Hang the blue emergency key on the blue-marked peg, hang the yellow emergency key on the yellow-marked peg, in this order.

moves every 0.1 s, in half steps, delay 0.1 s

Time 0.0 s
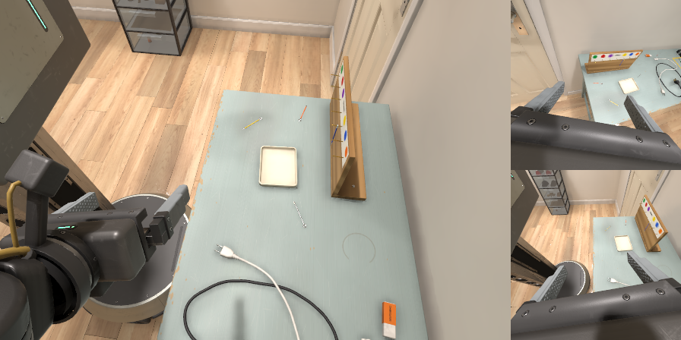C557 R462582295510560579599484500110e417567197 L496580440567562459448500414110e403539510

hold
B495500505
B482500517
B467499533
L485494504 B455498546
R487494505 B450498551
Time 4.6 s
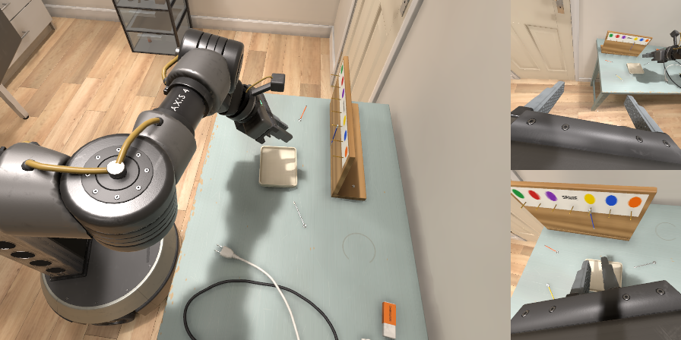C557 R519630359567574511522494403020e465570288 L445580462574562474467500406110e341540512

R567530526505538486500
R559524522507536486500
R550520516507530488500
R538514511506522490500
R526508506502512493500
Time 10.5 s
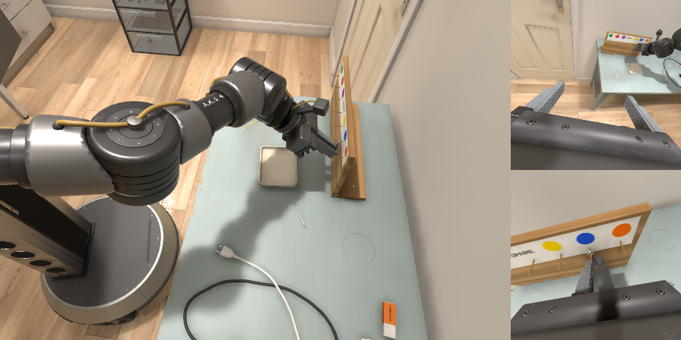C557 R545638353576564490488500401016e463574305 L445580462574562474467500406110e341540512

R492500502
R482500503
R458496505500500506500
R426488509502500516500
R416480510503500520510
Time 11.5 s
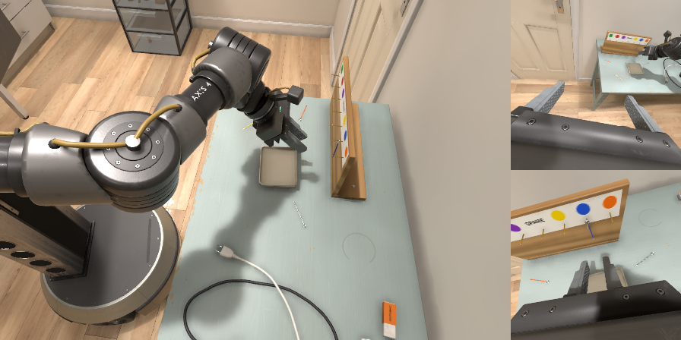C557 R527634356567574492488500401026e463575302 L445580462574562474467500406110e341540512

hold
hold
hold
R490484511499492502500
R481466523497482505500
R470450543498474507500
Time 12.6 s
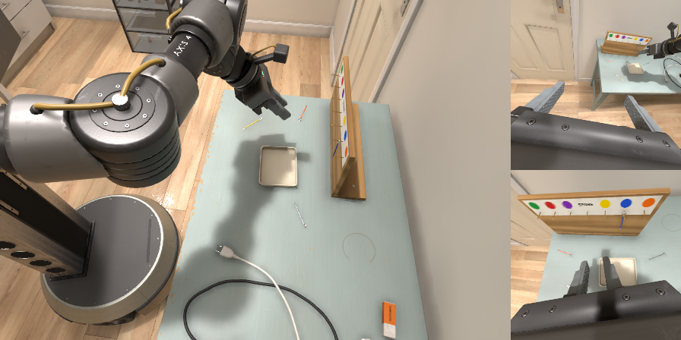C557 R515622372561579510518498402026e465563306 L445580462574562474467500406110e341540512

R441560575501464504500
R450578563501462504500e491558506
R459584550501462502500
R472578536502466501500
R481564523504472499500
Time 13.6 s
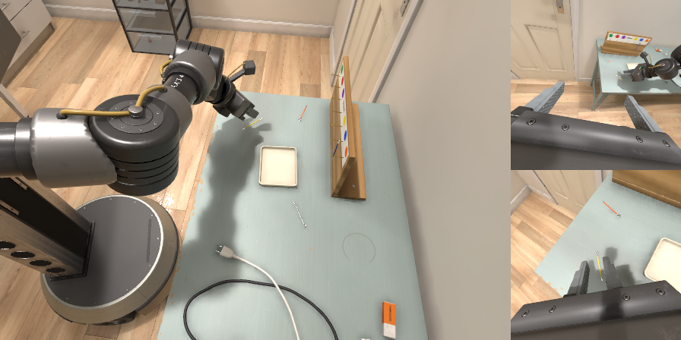C557 R497649395547580537562500422026e462575309 L445580462574562474467500406110e341540512

hold
hold
R504522499500500500490
R506544500
R504550501
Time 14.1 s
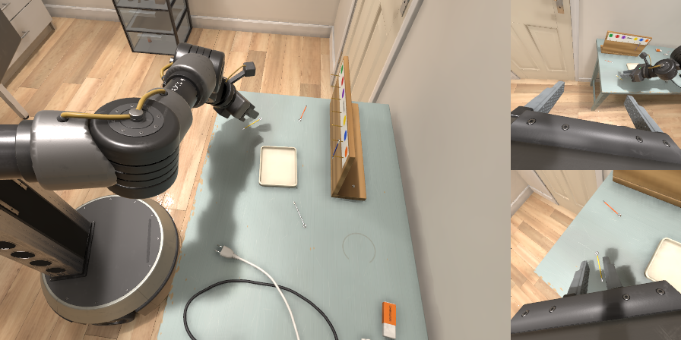C557 R498650395547580538562500422026e462577308 L445580462574562474467500406110e341540512

R502540501
R500526500
R500514500
R500506500
hold
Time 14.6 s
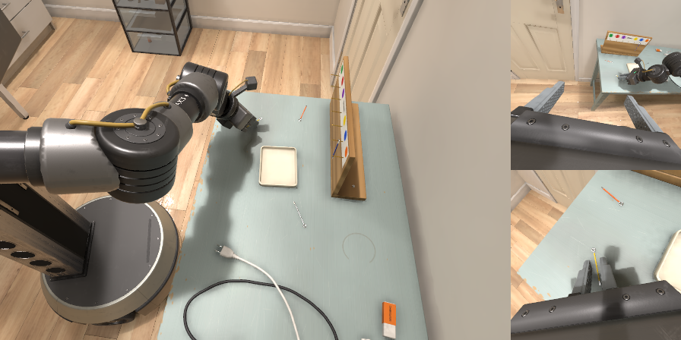C557 R498659395547580538562500422016e460582310 L445580462574562474467500406110e341540512

hold
R500502500500500500484
hold
hold
hold
hold
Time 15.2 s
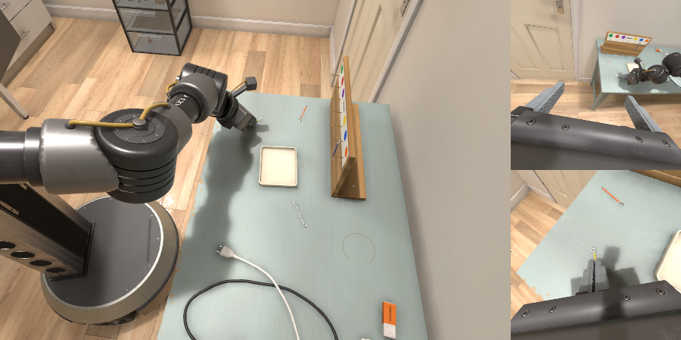C557 R498659395547580538562500422001e460582310 L445580462574562474467500406110e341540512

hold
R500494500
R499486498
R503474497500506494500
R507468496501512487500
R513456493501520479500
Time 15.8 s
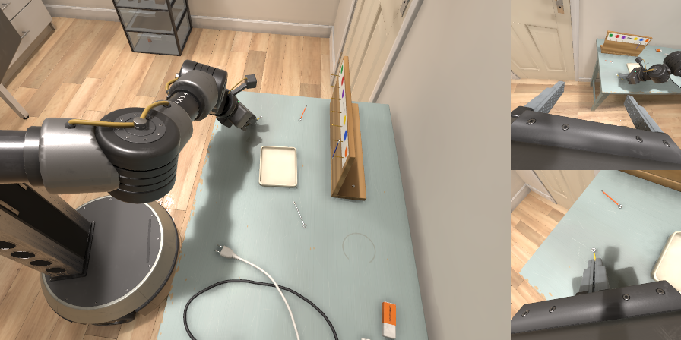C557 R498657395549579537561499421001e460581309 L445580462574562474467500406110e340540512

R515446488504524474500
R518436483505526472500
R523434477505526472500
R528436472505524472500
R532440465505524472500
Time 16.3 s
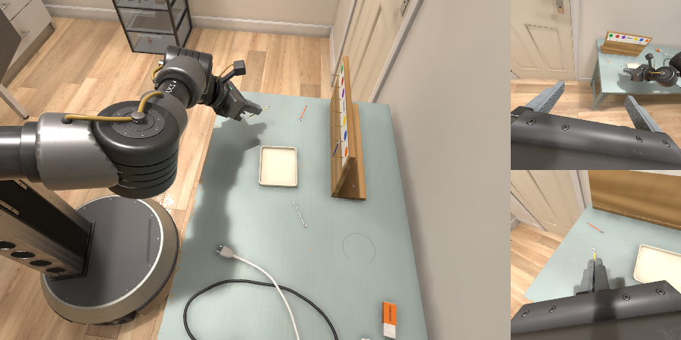C557 R503643392571565527543490410001e461578309 L445580462574562474467500406110e340540512

R536448457506524469500
R541458452506524469500
R547470449506524469500
R549480450508522469500
R551490451508522469500
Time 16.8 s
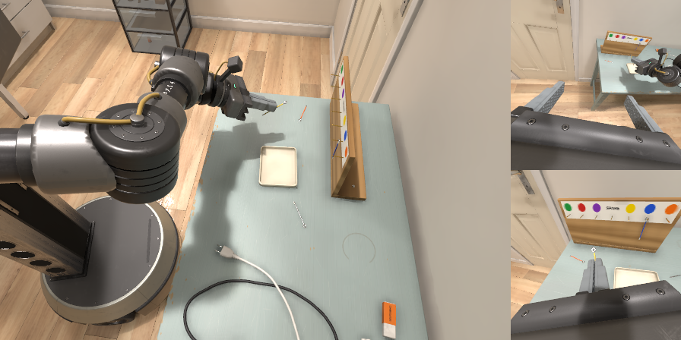C557 R513630381590543513520488403001e462577307 L445580462574562474467500406110e341540512

R554498455508520469500
R555508459508520469500
R556510463508520469500
R553514472508518469500
R546514478508518469500
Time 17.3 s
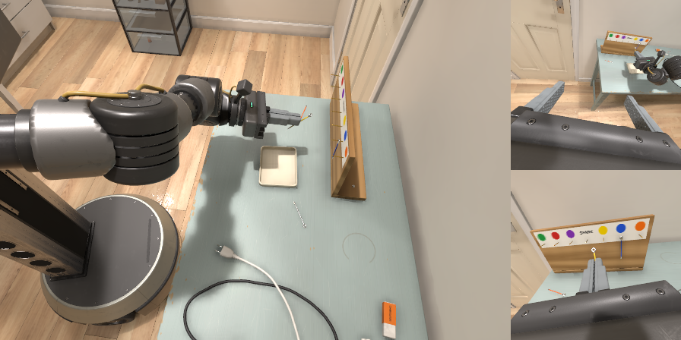C557 R527630369599516498499493400001e461574312 L445580462574562474467500406110e340540512

R534512487506514476500
R523510492504508484500
R514506496502504491500
R507504496501502496500
R502502499
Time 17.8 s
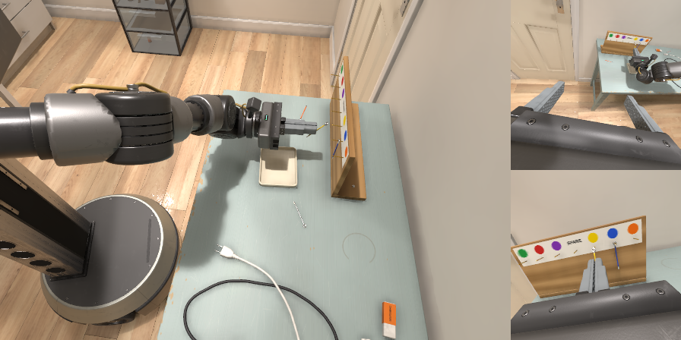C557 R536633366599497488488499401001e456582323 L445580462574562474467500406110e341540512

hold
R500502500500500500500
hold
hold
hold
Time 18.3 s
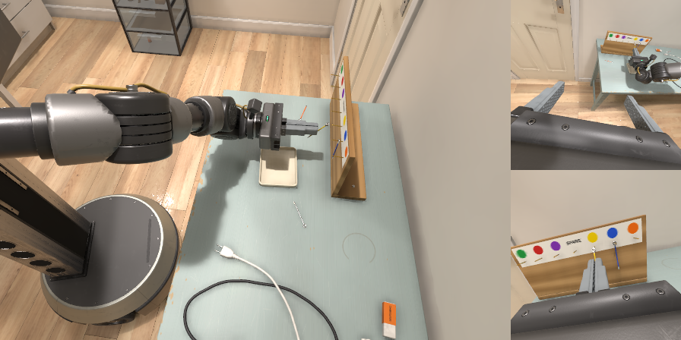C557 R536633366599496488488500401001e455583323 L445580462574562474467500406110e341540512

R504498499499500498500
R508498498499502498500
R510500497
R510500497
R510502497
R512502497
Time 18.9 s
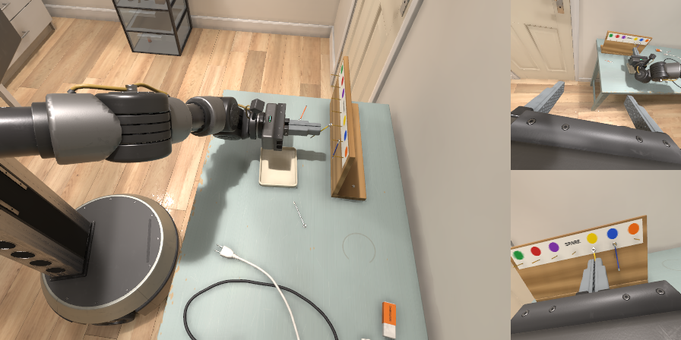C557 R538633366599495487487499401001e455583324 L445580462574562474467500406110e341540512

R512500499
R512500499
R512502499
R512502497
R508502498
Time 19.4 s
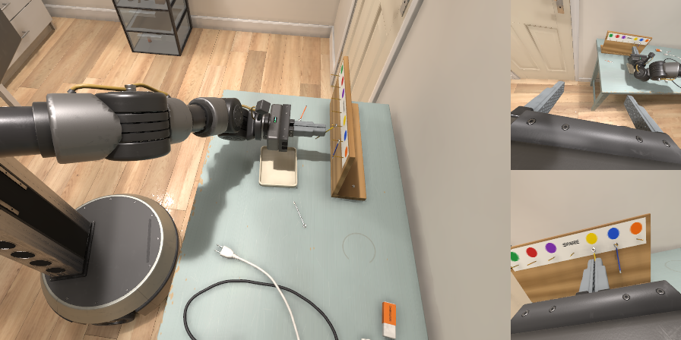C557 R541633365599495487487500401001e454584326 L445580462574562474467500406110e341540512

hold
hold
hold
R500500500500500500515
hold
hold
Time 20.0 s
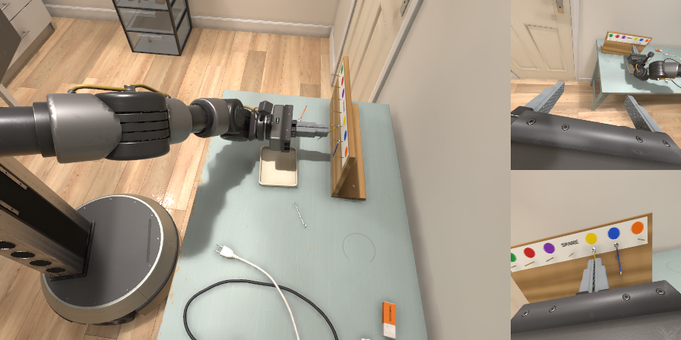C557 R542634365599495487487499401004e453585326 L445580462574562474467500406110e341540512

hold
R494500500
R482500501
R462500504502500506500
R438496508502500514500
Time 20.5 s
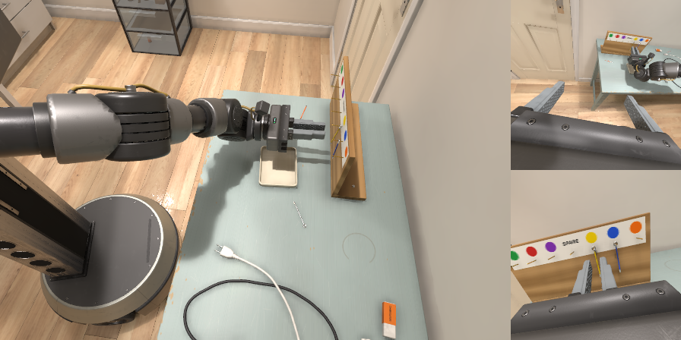C557 R539634365599495487487500401016e454585326 L445580462574562474467500406110e341540512

R420486511504500524534
R412476511504500532500
R422470510504500530500
R446476506503500520500
R468486504503500510500
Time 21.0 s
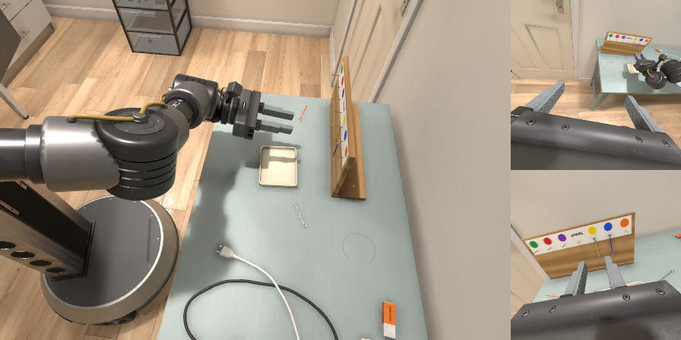C557 R520629368598518488487500401040e460582311 L445580462574562474467500406110e340539512

R486494504501500504500
hold
hold
hold
hold
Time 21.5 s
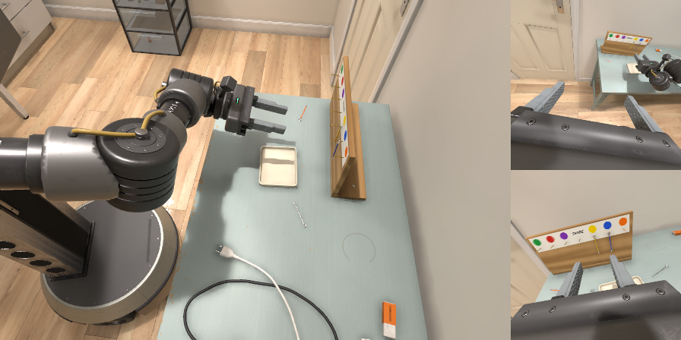C557 R517628368597521488487500401050e459584307 L445580462574562474467500406110e341540512

hold
hold
hold
hold
hold
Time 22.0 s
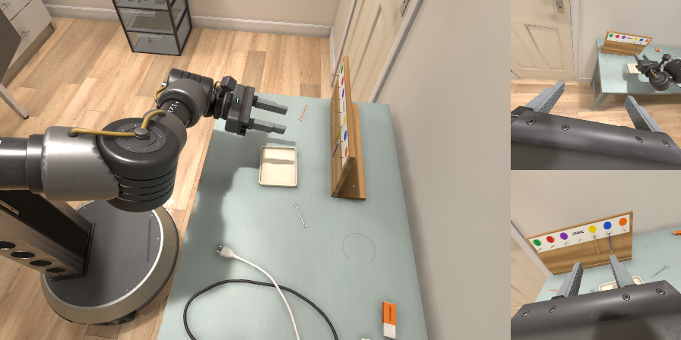C557 R517628368597521488487500401050e459584308 L445580462574562474467500406110e341540512

done
